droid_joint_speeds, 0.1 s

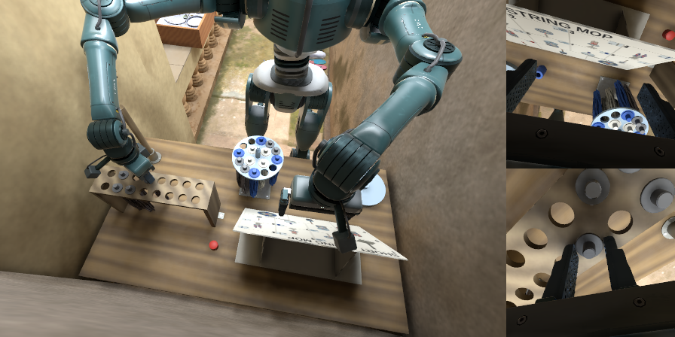R joints 99 55 -122 77 -78 69 -134, 510 -400 215, -2 1 -100, -46 -89 0, 29. L joints 98 2 -93 39 -84 95 -142, 608 58 373, 0 1 -100, 1 -100 -1, 110. Torso joints 509. Base. Camera 778 -46 841, -48 -6 -87, -15 99 2

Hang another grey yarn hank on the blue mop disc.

[-0.03, -0.01, 0.00, -0.01, 0.00, -0.02, 0.00, 0.73, 0.00, -0.01, 0.00, -0.02, 0.00, 0.00, -0.01, 0.00, -0.001, 0.000, 0.000, 0.00]
